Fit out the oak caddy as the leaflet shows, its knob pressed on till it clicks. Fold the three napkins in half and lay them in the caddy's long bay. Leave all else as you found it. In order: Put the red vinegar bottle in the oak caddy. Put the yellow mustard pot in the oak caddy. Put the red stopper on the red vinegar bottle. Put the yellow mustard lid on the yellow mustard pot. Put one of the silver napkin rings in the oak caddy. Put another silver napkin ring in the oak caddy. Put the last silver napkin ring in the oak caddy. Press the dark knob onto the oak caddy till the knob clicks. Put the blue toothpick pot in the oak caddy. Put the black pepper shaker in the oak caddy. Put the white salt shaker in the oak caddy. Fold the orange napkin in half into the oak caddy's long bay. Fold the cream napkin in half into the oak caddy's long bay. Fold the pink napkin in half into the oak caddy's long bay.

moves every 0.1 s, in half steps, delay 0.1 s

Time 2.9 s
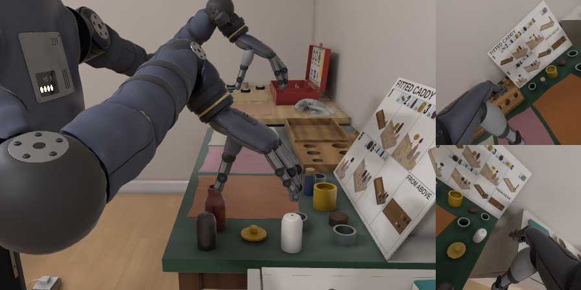C517 R514564392500600500599500487096t515488623i521606624m504606625r487607622l472604602e467533319 L526541506500600500401500513096t515512623i521394624m504394625r487393622l472396602e448533553

hold
R499498498
R496494495500498500500
R493486490500496497500
R488478484499492496500
R483470478501490494500
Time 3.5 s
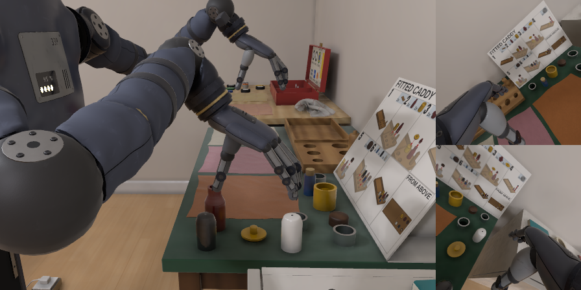C517 R514563391501600500599499488096t515488623i521606624m504606625r487607622l472604602e467532318 L526541506500600500401500513096t515512623i521394624m504394625r487393622l472396602e448533553

R480462473500486493500
R474454465498484491500
R470446460500482490500
R465446453500480490500
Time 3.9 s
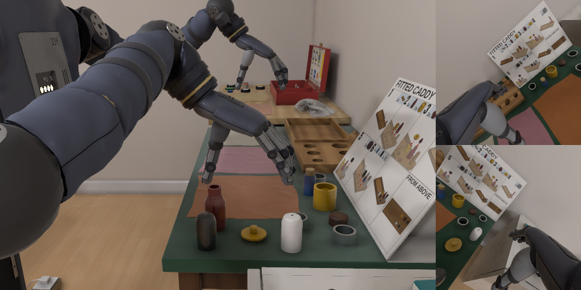C517 R510555385506600500600494498096t515488623i521606624m504606625r487607622l472604602e461528310 L526541506500600500401500513096t515512623i521394624m504394625r487393622l472396602e448533553

R462450449500478490500
R462458446502478489500
R465466446506476488500
R464474445506474488500
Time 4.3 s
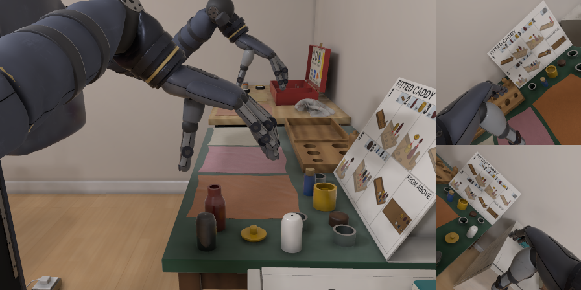C517 R502544375514599502598485514096t515488623i521606624m504606625r487607622l472604602e445522296 L526541506500600500401500513096t515512623i521394624m504394625r487393622l472396602e448533553

R463480443506474488500
R462484441507476490500
R460488440509476488500
R460488440508474487500
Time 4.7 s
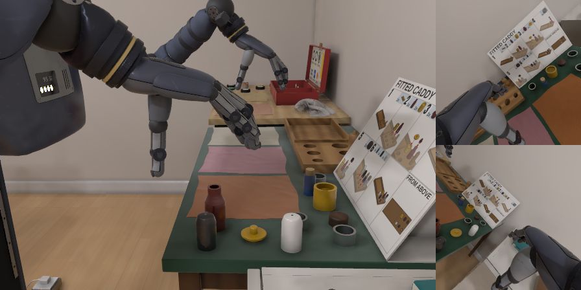C517 R495539363522597510592476531096t515488623i521606624m504606625r487607622l472604602e415512286 L526541506500600500401500513096t515512623i521394624m504394625r487393622l472396602e448533553

R462488439508474487500
R465488439507476490500e386442525
R469490441507478490500e409472525
R471490444506478488500e427502522
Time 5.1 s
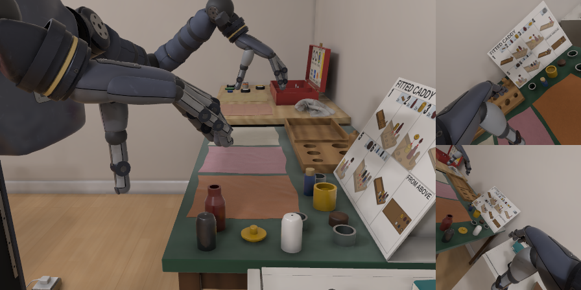C517 R486537350528594519582466546096t515488623i521606624m504606625r487607622l472604602e385497288 L526541506500600500401500513096t515512623i521394624m504394625r487393622l472396602e448533553

R468490444506478488500e438518521
R466488443507476490500
R467490449507476490500
R471492457506480491500
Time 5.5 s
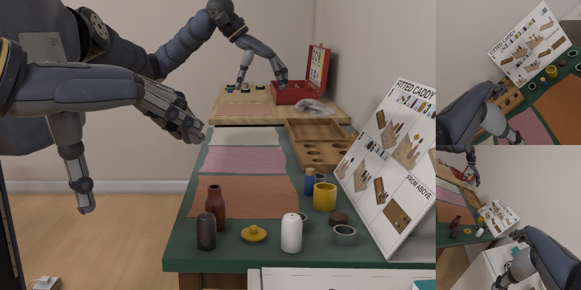C517 R480534338532590529571457556096t515488623i521606624m504606625r487607622l472604602e372499293 L526541506500600500401500513096t515512623i521394624m504394625r487393622l472396602e448533553

R477494465504484492500
R483494473502488493500
R490496483500492497500
R494498489500494500500
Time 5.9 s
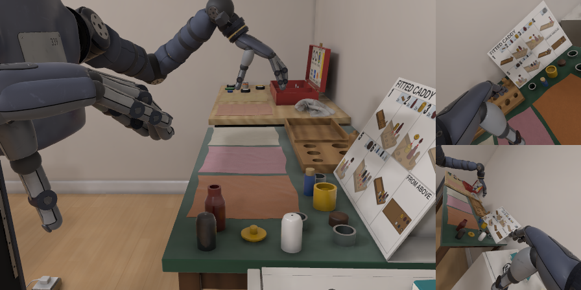C517 R475532331535587536560450562096t515488623i521606624m504606625r487607622l472604602e367503295 L526541506500600500401500513096t515512623i521394624m504394625r487393622l472396602e448533553

hold
hold
hold
B500500503
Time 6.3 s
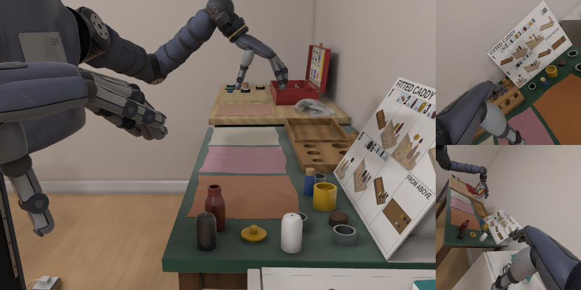C517 R474532329534587537558450564096t515488623i521606624m504606625r487607622l472604602e367504295 L526541506500600500401500513096t515512623i521394624m504394625r487393622l472396602e448533553

B500500510
B500500519
B500500528
R501500502 L500500503 B500500536
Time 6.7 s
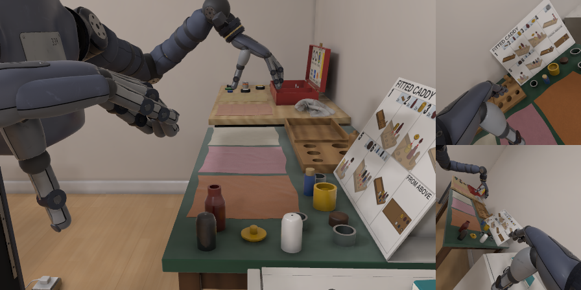C517 R477532332532587538556450566096t515488623i521606624m504606625r487607622l472604602e371504294 L523541511500600500400500509096t515512623i521394624m504394625r487393622l472396602e444533554

R501500502 B500500545
L498500501 B500500552
L498500501 B500500559
L498500501 B500500565
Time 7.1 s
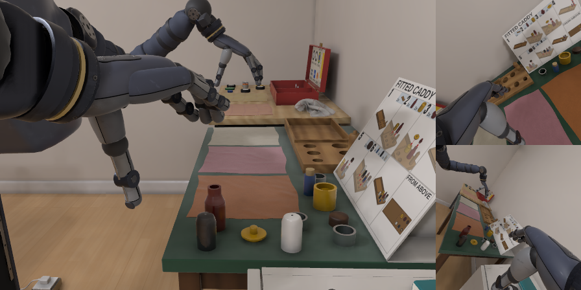C517 R490532345527587542546450573096t515488623i521606624m504606625r487607622l472604602e388504292 L510541528500600500400500495096t515512623i521394624m504394625r487393622l472396602e427533559

R500500503 L498500501 B500500570
B500500574
B500500578
B500500581
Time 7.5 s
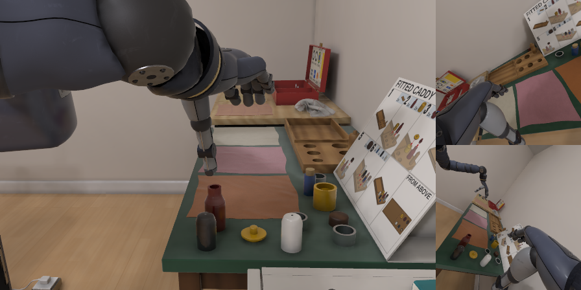C517 R505532367517587547530450581096t515488623i521606624m504606625r487607622l472604602e416504293 L485541550500600500403500474096t515512623i521394624m504394625r487393622l472396602e399533563

L498500501 B500500582
B500500583
R500498500 B500500583
B500500582
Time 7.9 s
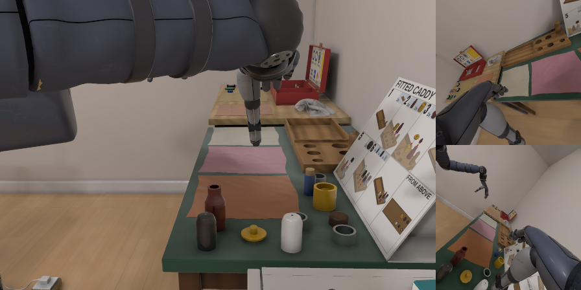C517 R516532395505587549509450586096t515488623i521606624m504606625r487607622l472604602e448504302 L452541568500600500413500451096t515512623i521394624m504394625r487393622l472396602e365533559

R500500500 B500500579
B500500576
B500500572
B500500567
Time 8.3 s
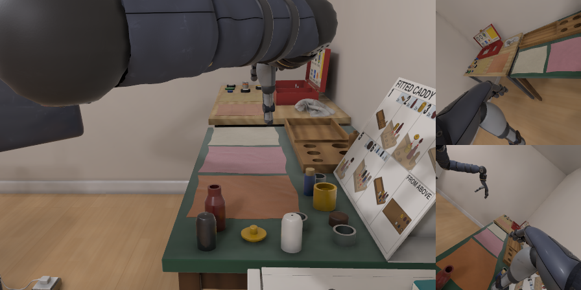C517 R520532424493587549489450586096t515488623i521606624m504606625r487607622l472604602e476504317 L417541577500600500426500432096t515512623i521394624m504394625r487393622l472396602e335533548

L502500499 B500500560
B500500553
B500500546
R500500497 B500500539
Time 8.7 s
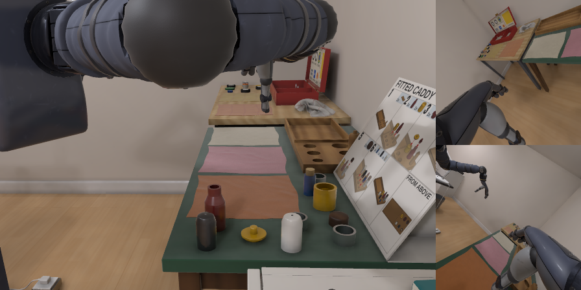C517 R518532446485587547474450583096t515488623i521606624m504606625r487607622l472604602e494504334 L391541579500600500439500421096t515512623i521394624m504394625r487393622l472396602e313533535

B500500531
L502498499 B500500522
R502500499 L503498500 B500500513
L503500500
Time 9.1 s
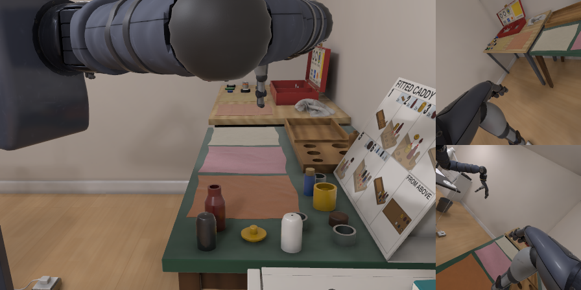C517 R516532456481587546467450580096t515488623i521606624m504606625r487607622l472604602e502504344 L378540578500600500446500416096t515512623i521394624m504394625r487393622l472396602e303533526

hold
R500500497 B502500499
B503500499
B504500499
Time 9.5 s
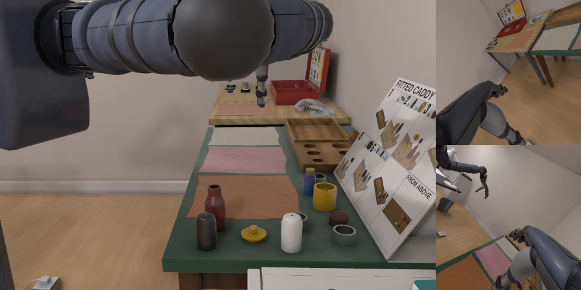C517 R517532456481587546466450580096t515488623i521606624m504606625r487607622l472604602e503504345 L378540578500600500446500416096t515512623i521394624m504394625r487393622l472396602e303533526

B504500500
B505500500
B506500500
B507500500
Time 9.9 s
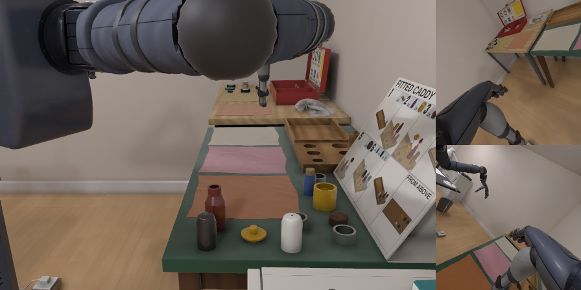C517 R518532457481587546467450580096t515488623i521606624m504606625r487607622l472604602e504504346 L379541580500600500446500416096t515512623i521394624m504394625r487393622l472396602e304533527

B507500500
B508500500
B509500500
B510500500
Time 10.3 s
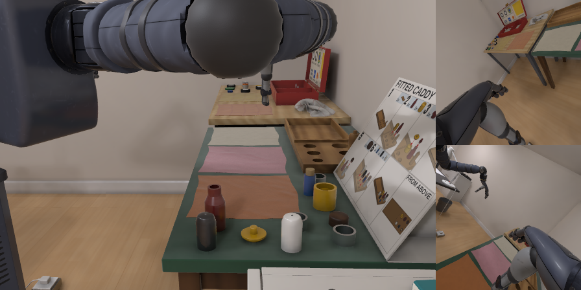C517 R519532460481587546467450580096t515488623i521606624m504606625r487607622l472604602e506504349 L381541582500600500446500416096t515512623i521394624m504394625r487393622l472396602e305533530

B510500500
B510500500
B510500500
B511500500
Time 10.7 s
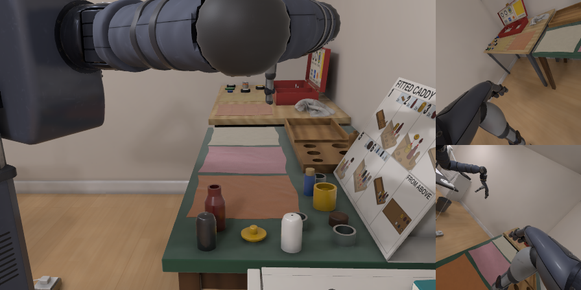C517 R522532464481587546467450580096t515488623i521606624m504606625r487607622l472604602e508504352 L383541586500600500446500416096t515512623i521394624m504394625r487393622l472396602e308533534

B511500500
B511500500
B511500500
B511500500
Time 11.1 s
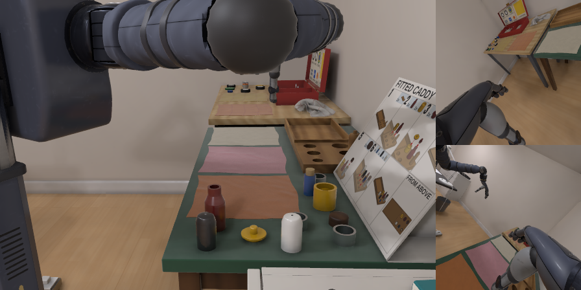C517 R524532468481587546467450580096t515488623i521606624m504606625r487607622l472604602e510504356 L386541590500600500446500416096t515512623i521394624m504394625r487393622l472396602e310533538

B510500500
B510500500
B510500500
B510500500
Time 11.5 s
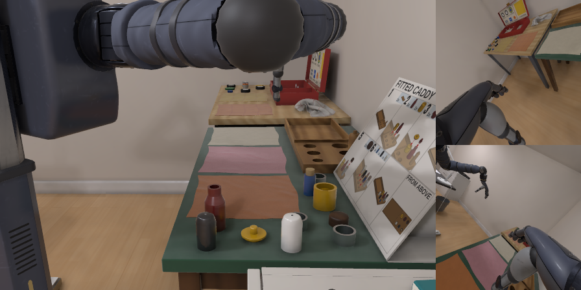C517 R527532472481587546467450580096t515488623i521606624m504606625r487607622l472604602e513504360 L388541594500600500446500416096t515512623i521394624m504394625r487393622l472396602e313533541

B509500500
B508500500
B507500500
B507500500
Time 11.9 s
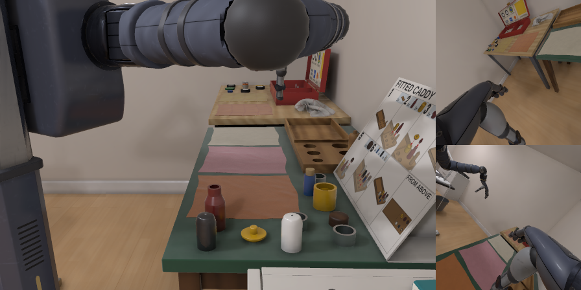C517 R529532475481587546467450580096t515488623i521606624m504606625r487607622l472604602e515504363 L390541597500600500446500416096t515512623i521394624m504394625r487393622l472396602e315533545

B506500500
B506500500
B505500500
B504500500
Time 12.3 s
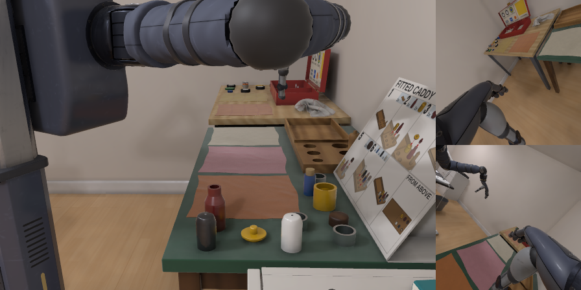C517 R530532477481587546467450580096t515488623i521606624m504606625r487607622l472604602e516504366 L392541599500600500446500416096t515512623i521394624m504394625r487393622l472396602e316533547

hold
B501500500
hold
hold
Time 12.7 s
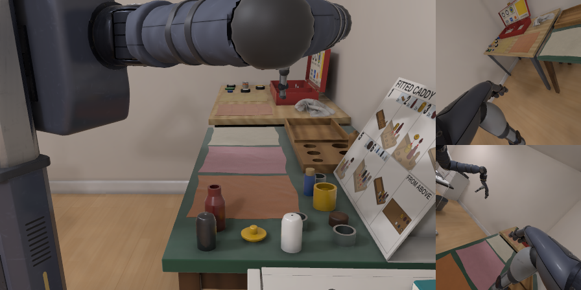C517 R531532478481587546467450580096t515488623i521606624m504606625r487607622l472604602e517504367 L392541600500600500446500416096t515512623i521394624m504394625r487393622l472396602e317533548

hold
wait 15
B500500501
B500500504
B500500506
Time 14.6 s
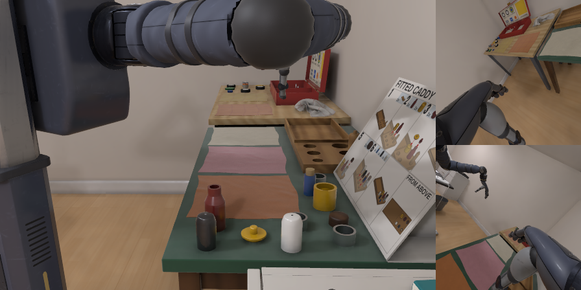C517 R531532478481587546466450580096t515488623i521606624m504606625r487607622l472604602e517504367 L392541600500600500446500416096t515512623i521394624m504394625r487393622l472396602e317533548

hold
hold
hold
hold
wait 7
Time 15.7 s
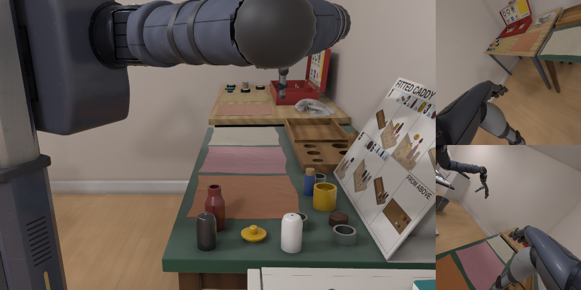C517 R530532479480587546466450580096t515488623i521606624m504606625r487607622l472604602e518504368 L390541600500600500447500415096t515512623i521394624m504394625r487393622l472396602e316533547

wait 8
B494500500
B481500499
B470500499
B469500499
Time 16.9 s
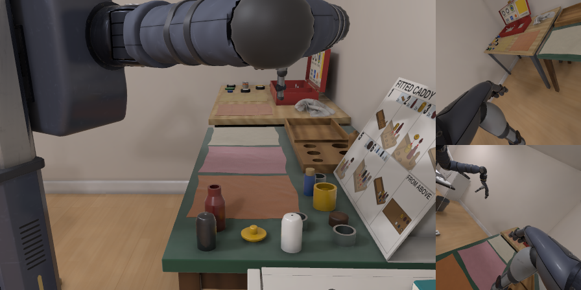C517 R528533476480587545466451580096t515488623i521606624m504606625r487607622l472604602e516504365 L388541596500600499447499415096t515512623i521394624m504394625r487393622l472396602e314533544

B479500499
B491500504
B497500516
B497500533
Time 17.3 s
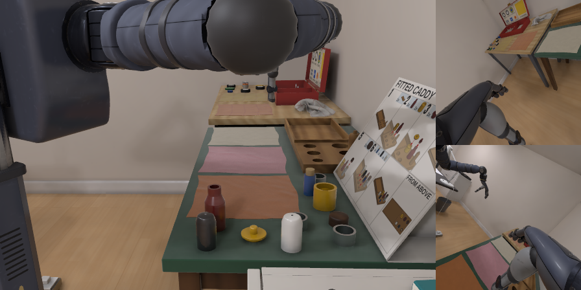C517 R523532468480587546465450579096t515488623i521606624m504606625r487607622l472604602e511504357 L383540588500600500448500415096t515512623i521394624m504394625r487393622l472396602e309533536

R497498500 L494498499 B494500549
L491496494 B491499561
R496498498 L495498496 B490499567
R500500503 B490499567
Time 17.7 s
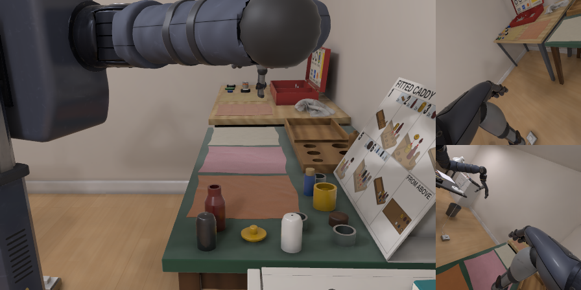C517 R516532484474587542454450573096t515488623i521606624m504606625r487607622l472604602e520504370 L358540581500600500461500408096t515512623i521394624m504394625r487393622l472396602e296532521

B491499562
B492500554
B494500541
L502500499 B496500525
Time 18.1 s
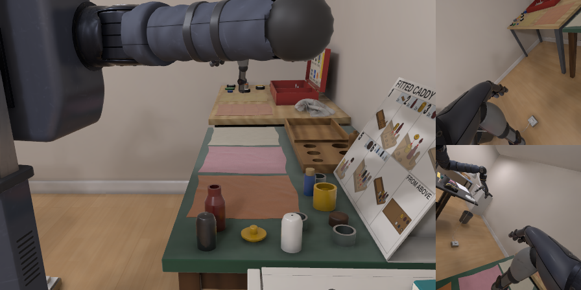C517 R504532500467587537441450564096t515488623i521606624m504606625r487607622l472604602e529504389 L332541568500600500478500402096t515512623i521394624m504394625r487393622l472396602e280532495

R502502499 B501500509
R504502499 L505500504 B512500500
B526500498
B540500499
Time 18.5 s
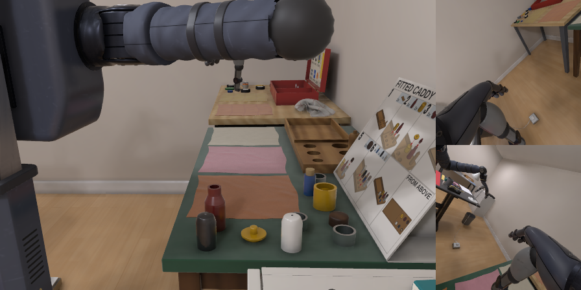C517 R503532504466587536440450562096t515488623i521606624m504606625r487607622l472604602e530504396 L329540567500600501481501402096t515512623i521394624m504394625r487393622l472396602e278533491

B551500499
B557500499
B559500499
B556500499
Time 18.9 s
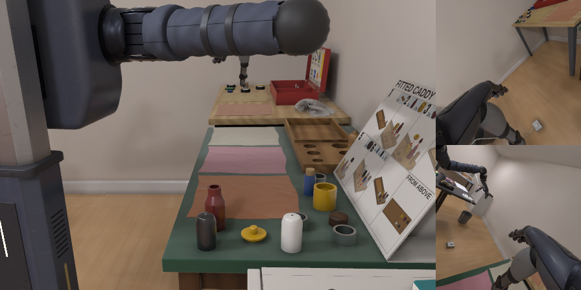C517 R507532527466587536440450563096t515488623i521606624m504606625r487607622l472604602e534504415 L334541590500600500481500402096t515512623i521394624m504394625r487393622l472396602e282533512

B549500499
B539500500
R498498494 B525500500
hold
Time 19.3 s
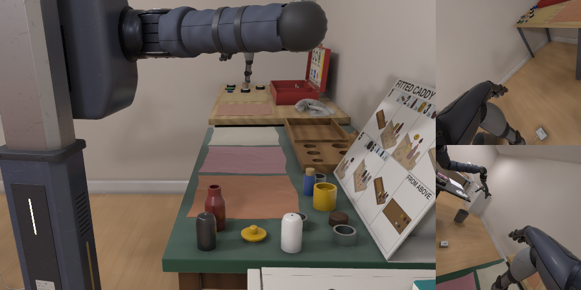C517 R511533546466587536440450563096t515488623i521606624m504606625r487607622l472604602e538504436 L338541610500600499480499402096t515512623i521394624m504394625r487393622l472396602e286533533

L498496491 B501500496
B499500491
B500500484
B500500478
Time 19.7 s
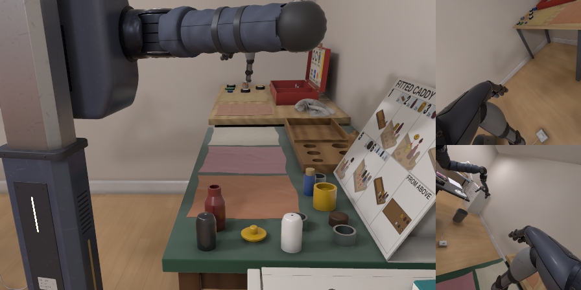C517 R512532544466587537441450563096t515488623i521606624m504606625r487607622l472604602e538504437 L340540611500600500479500402096t515512623i521394624m504394625r487393622l472396602e287533536

L502502503 B500500471
B500500466
R501498494 B500500461
B500500455
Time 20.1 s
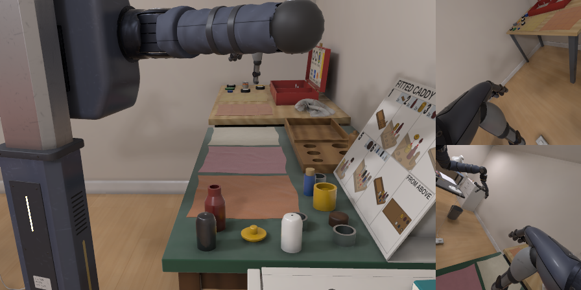C517 R518532535470587539447450569096t515488623i521606624m504606625r487607622l472604602e535504426 L353541617500600500470500405096t515512623i521394624m504394625r487393622l472396602e293533546

L501500502 B500500450
B500500445
B500500441
L502498499 B500500436
